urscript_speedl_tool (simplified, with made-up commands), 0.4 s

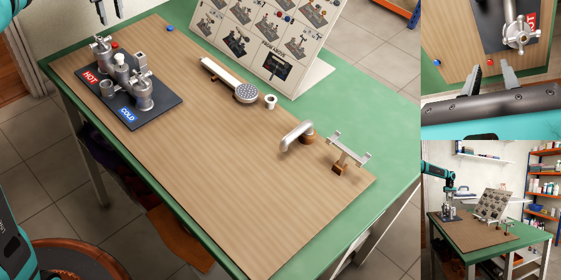R -256 649 944, 0 100 0, -76 0 -65, 37. Camera 790, 1 78 63, 100 -1 0

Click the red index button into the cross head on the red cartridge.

speedl(in_tool([-0.074, -0.026, 0.137, 0.00, 0.02, -0.46]), a=5)
rq_move(169)
